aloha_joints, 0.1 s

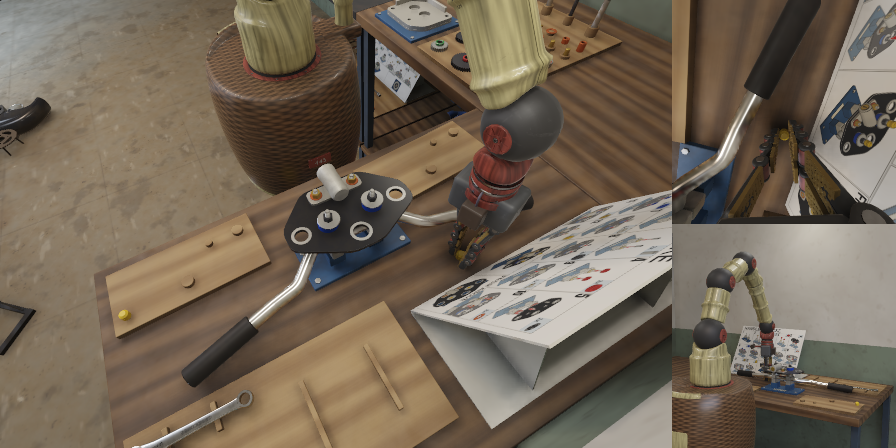R joints -11 24 34 87 0 36 80, 600 109 872, 0 0 -100, 93 36 0, 14. Torso joints 245. Camera 807 -197 1422, -54 20 -82, 43 90 -7
[-0.189, 0.415, 0.592, 1.513, -0.004, 0.620, 1.398, 0.11, 0.245]

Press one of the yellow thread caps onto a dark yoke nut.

[-0.189, 0.416, 0.592, 1.513, -0.004, 0.620, 1.398, 0.00, 0.245]
